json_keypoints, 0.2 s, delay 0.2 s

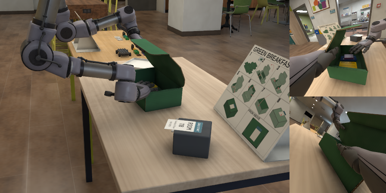R 306 -80 818, 26 43 -87, 62 61 49, 31, tips 56 104 75, 31 145 95, 5 154 102, -20 145 98, -44 120 88. L 393 158 929, -32 -30 -90, -58 81 -6, 32, tips 57 -103 75, 31 -147 92, 5 -154 102, -20 -145 97, -44 -122 85. Base. Camera -159 -1308 1345, 35 87 -35, 93 -37 1
{"right": {"points": [275.0, -131.1, 921.7, 290.4, -95.6, 805.4, 321.9, -64.6, 830.0], "thumb": [55.7, 103.6, 74.6], "index": [30.5, 145.1, 95.0], "middle": [5.0, 153.5, 102.0], "ring": [-20.1, 144.5, 97.7], "little": [-43.8, 120.2, 88.0]}, "left": {"points": [431.2, 193.6, 1037.1, 377.7, 179.1, 927.5, 408.0, 136.5, 930.9], "thumb": [57.1, -102.8, 74.6], "index": [30.8, -146.8, 92.2], "middle": [5.0, -153.6, 102.1], "ring": [-20.1, -144.8, 97.5], "little": [-44.2, -121.5, 85.2]}, "base": [0.0, 0.0, 0.000]}

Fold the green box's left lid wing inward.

{"right": {"points": [272.4, -129.8, 908.6, 282.7, -93.2, 792.0, 314.5, -62.2, 815.3], "thumb": [55.5, 103.7, 74.6], "index": [30.6, 144.6, 93.8], "middle": [5.0, 152.7, 102.6], "ring": [-19.8, 143.9, 98.0], "little": [-43.7, 121.3, 86.9]}, "left": {"points": [419.6, 147.8, 1038.7, 372.8, 123.2, 929.1, 399.8, 93.9, 931.4], "thumb": [56.3, -104.0, 73.7], "index": [30.6, -144.2, 95.9], "middle": [5.0, -152.7, 102.4], "ring": [-20.0, -144.9, 97.4], "little": [-43.9, -121.5, 85.2]}, "base": [-0.1, 0.0, -0.001]}
